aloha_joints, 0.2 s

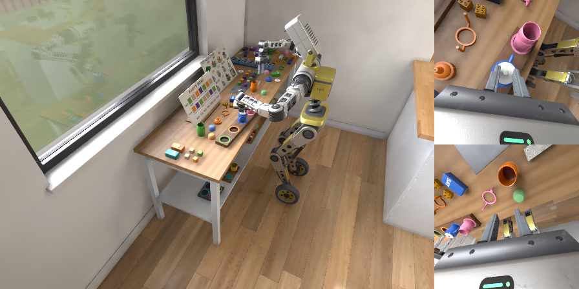R joints 89 50 -78 105 102 -92 75, 420 -174 191, -7 22 -97, -33 -93 -18, 34. L joints 67 84 -77 113 113 -60 -55, 384 276 114, 13 -56 -82, -97 -25 1, 26. Torso joints 388. Base. Camera -176 1770 1196, 34 -67 -66, -90 -44 -2
[1.178, 1.462, -1.345, 1.977, 1.975, -1.050, -0.968, 0.24, 1.548, 0.879, -1.366, 1.835, 1.789, -1.614, 1.303, 0.31, 0.388, 0.000, 0.000, 0.000]

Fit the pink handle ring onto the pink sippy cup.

[1.207, 1.506, -1.307, 1.970, 2.023, -1.120, -0.991, 0.24, 1.516, 0.791, -1.405, 1.804, 1.702, -1.600, 1.207, 0.31, 0.388, 0.000, 0.000, 0.000]
